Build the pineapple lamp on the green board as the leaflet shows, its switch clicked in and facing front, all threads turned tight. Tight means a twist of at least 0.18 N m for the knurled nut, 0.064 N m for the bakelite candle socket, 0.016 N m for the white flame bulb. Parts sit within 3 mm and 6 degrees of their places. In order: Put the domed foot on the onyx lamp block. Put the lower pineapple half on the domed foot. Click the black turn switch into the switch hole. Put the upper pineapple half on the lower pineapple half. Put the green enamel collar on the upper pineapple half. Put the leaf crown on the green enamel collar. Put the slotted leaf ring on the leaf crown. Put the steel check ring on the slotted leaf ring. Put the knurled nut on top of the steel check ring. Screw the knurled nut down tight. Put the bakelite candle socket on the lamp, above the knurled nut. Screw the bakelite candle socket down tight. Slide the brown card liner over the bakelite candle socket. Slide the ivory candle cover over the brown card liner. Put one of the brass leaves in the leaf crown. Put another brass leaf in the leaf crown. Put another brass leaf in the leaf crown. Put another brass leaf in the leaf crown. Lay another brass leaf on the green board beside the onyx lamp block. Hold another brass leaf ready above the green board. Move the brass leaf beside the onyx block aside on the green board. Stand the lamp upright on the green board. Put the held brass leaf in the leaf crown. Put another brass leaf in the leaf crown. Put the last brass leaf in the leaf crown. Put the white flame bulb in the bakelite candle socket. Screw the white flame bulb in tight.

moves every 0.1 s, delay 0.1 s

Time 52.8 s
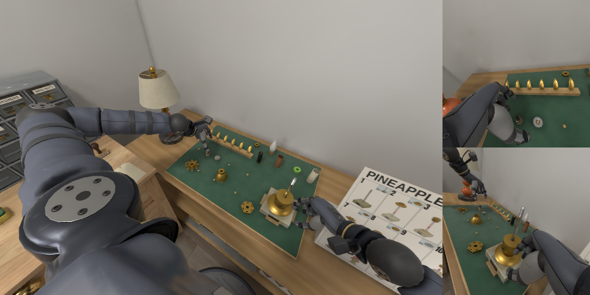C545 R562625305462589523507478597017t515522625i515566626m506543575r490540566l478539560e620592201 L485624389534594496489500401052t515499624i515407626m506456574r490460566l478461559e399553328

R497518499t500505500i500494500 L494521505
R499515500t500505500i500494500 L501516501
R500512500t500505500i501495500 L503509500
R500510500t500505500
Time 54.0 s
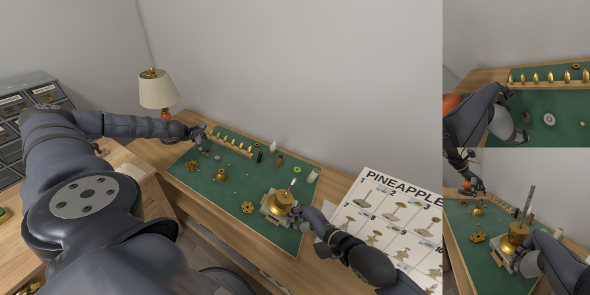C545 R560637305461589522507479598000t515538624i516555625m506543574r490540566l479539560e617597200 L481633392534594496489500401052t515499624i515407626m506456574r490460566l478461559e400554329

hold
hold
L502504499t500492500i500508500
L503508499t500488500i500511500
L504513499t500489500i500511500
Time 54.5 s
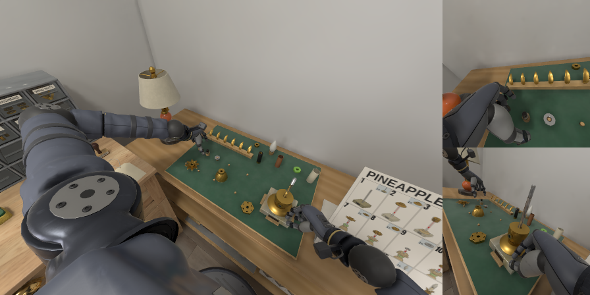C545 R560637305461589522507479598000t515538625i516556625m506543575r490540566l479539560e617597200 L481633392534594496490500401049t515497625i515409626m506456574r490460566l478461559e400554330

L505515499t500490500i500511500
L505512499t500490500i500512500
L503507500t500491500i500512500
L501503499t500491500
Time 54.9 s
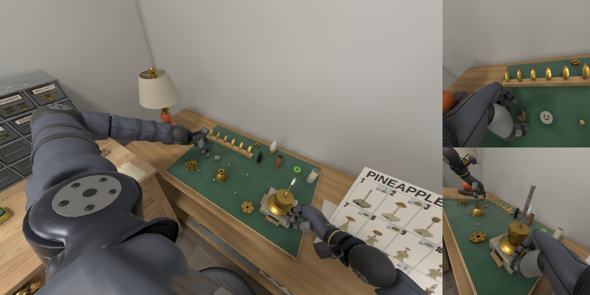C545 R560637305461589522507479598000t515538625i516556625m506543575r490540566l479539560e617597200 L483639391534594496489500401027t515483625i515425626m506456574r490460566l478461559e403556332

Lt500491500i500506500
L500500500t500499499i500505499
Lt500493498i501511497m500500498r500500498l501500499
Lt500496500i501506500m500500501r500500501l501500500
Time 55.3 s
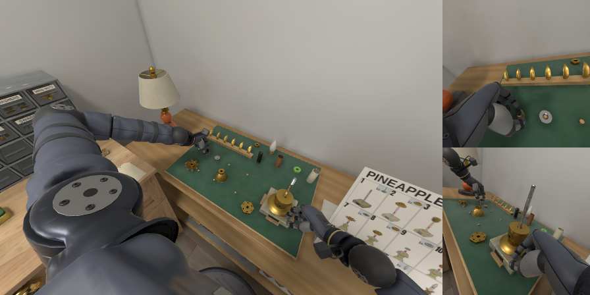C545 R560637305461589522507479598000t515538625i516556625m506543575r490540566l479539560e617597200 L483640391534594496490500401013t515473624i515434626m506456574r490460566l478461559e403556333

Lt500498501i500502501m500500501r500500501
Lt500499501i500500501r500500501
Lt500496500i500504500
Lt500494500i500505500
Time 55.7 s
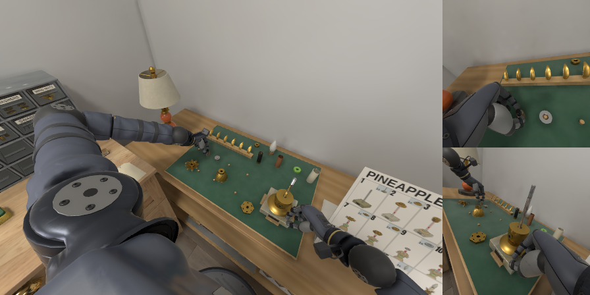C545 R560637305461589522507479598000t515538625i516556625m506543575r490540566l479539560e617597200 L483640391534594496490500401008t515471625i516439625m506456574r490460566l479461559e403556333

Lt500494500
Lt500497500i500499500
Lt500495498i501507498m500500499r500500499
Lt501491496i502513495m500500497r500500497l500500498
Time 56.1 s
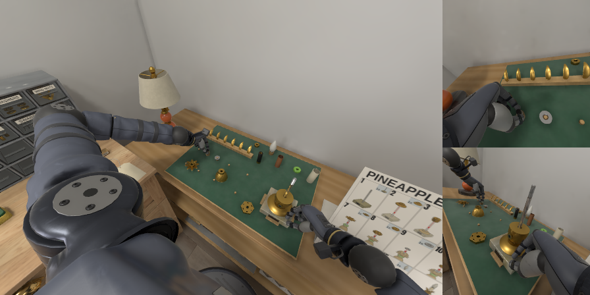C545 R560637305461589522507479598000t515538625i516556625m506543575r490540566l479539560e617597200 L483640391534594496489500401002t515466625i516441626m506456574r490460566l479461559e403556333

Lt501487495i503516494
Lm500500497r500500497l500500497
Lt501486496m500500497r500500497
Lm500500497r500500497l501499498
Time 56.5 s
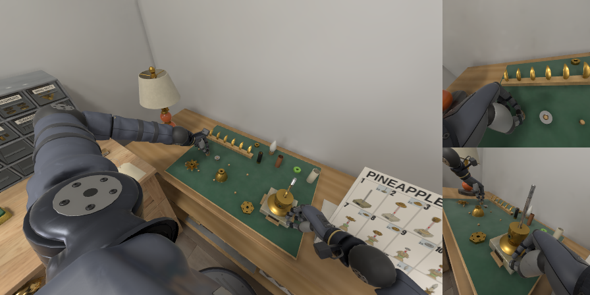C545 R560637305461589522507479598000t515538625i516556625m506543575r490540566l479539560e617597200 L483640391534594496490500401001t515466624i516444625m506456571r490460563l479461557e403556333

Lm500500497r500500497l501499498
hold
Lt502487496m500500497r500500497l500500498
L500498500
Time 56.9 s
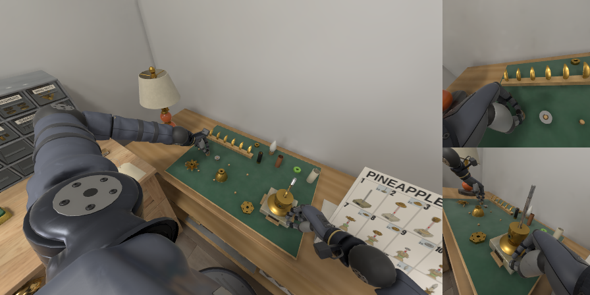C545 R560637305461589522507479598000t515538625i516556625m506543575r490540566l479539560e617597200 L483640391534594496489500401001t515465624i517444625m506456567r490460560l479460554e403556333

L500492500m500500497r500499498l500500498
L502486498
L509481492500502502500m500499498r499499499l500499499
L519479484500505504500
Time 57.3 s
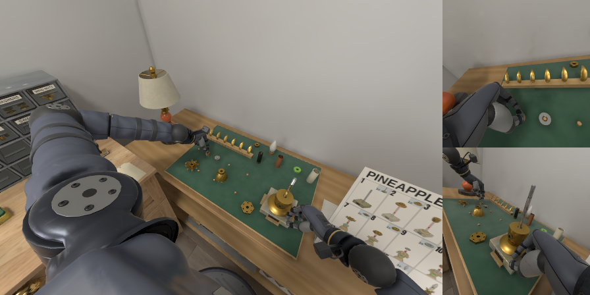C545 R560637305461589522507479598000t515538625i516556625m506543575r490540566l479539560e617597200 L484636391534594496489500401001t515465624i517444625m507456564r491459557l479460552e402555332

L532483475502513509500t503486496m500499499r499499499l500499499
L541490468504520515500e520503519
L541495469506525518500e527503523
L537498471507526518500r500498499e529501523
